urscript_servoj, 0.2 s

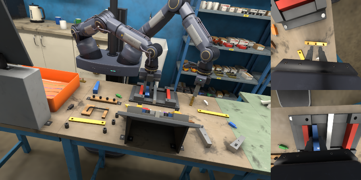R joints -51 85 16 40 -28 74 64, 390 314 42, 0 0 -100, -6 100 0, 20. L joints 38 30 -14 83 -8 53 25, 371 580 59, 0 0 -100, -94 34 0, 18. Torso joints 581. Base. Camera 1128 301 487, -85 -6 -52, -13 99 10
servoj([-0.8927, 1.4828, 0.2705, 0.7051, -0.4868, 1.3002, 1.1133]) # right
rq_move(208) # right
servoj([0.6620, 0.5238, -0.2392, 1.4409, -0.1421, 0.9221, 0.4408]) # left
rq_move(213) # left
set_torso([0.581])
set_base([0.000, 0.000, 0.0000])

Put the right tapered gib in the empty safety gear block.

servoj([-0.8926, 1.4874, 0.2704, 0.6988, -0.4864, 1.3030, 1.1112]) # right
rq_move(173) # right
servoj([0.6669, 0.5373, -0.2384, 1.4559, -0.1348, 0.8880, 0.4463]) # left
set_base([0.000, 0.000, -0.0001])
